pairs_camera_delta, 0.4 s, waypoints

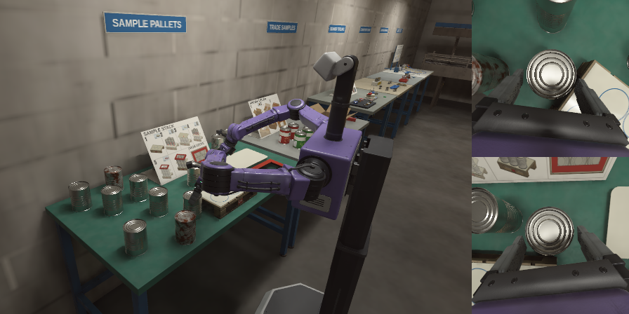R -91 15 1682, -45 70 56, 46 -35 81, 94. L -178 169 1342, -46 77 45, 21 -40 89, 94. Base. Camera 847, 6 -90 -42

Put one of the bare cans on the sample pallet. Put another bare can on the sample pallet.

R: position x=-23 y=+35 z=+28 rotation rx=+0.0 ry=-0.1 rz=+0.2 | L: position x=-23 y=+38 z=+23 rotation rx=+0.2 ry=+0.0 rz=+0.2 | base forward=+0 left=+0 turn_left=+0.0
